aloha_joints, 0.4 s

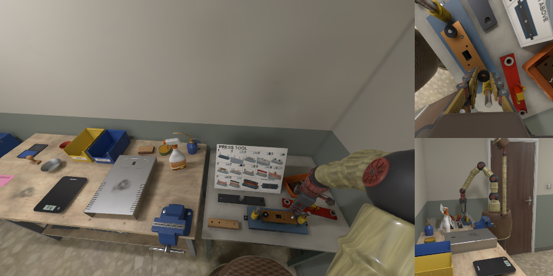R joints 33 -1 35 111 0 35 -93, 392 -231 980, 0 0 -100, 87 -49 0, 27. Torso joints 255. Base. Camera 59 193 1753, 73 3 -68, 5 -100 0
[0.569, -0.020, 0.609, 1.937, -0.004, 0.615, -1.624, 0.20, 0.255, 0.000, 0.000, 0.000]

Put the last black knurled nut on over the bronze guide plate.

[0.600, -0.051, 0.600, 1.960, -0.002, 0.629, -2.448, 0.12, 0.255, 0.000, 0.000, 0.000]
